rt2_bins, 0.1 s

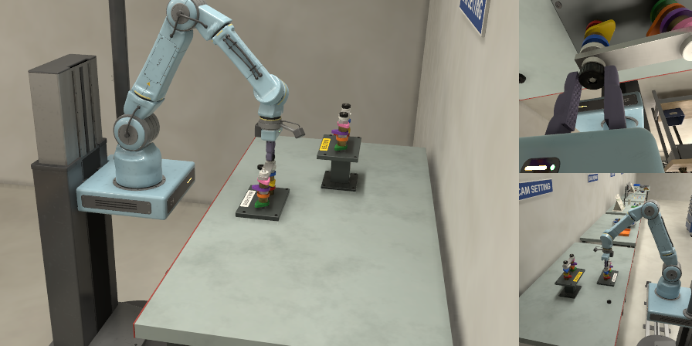R 490 -49 141, 0 0 -100, -4 -100 0, 26. Base. Camera 790 -1773 783, -17 91 -37, 98 20 2

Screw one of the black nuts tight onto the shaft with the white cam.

0 128 128 128 128 128 128 127 128 128 128
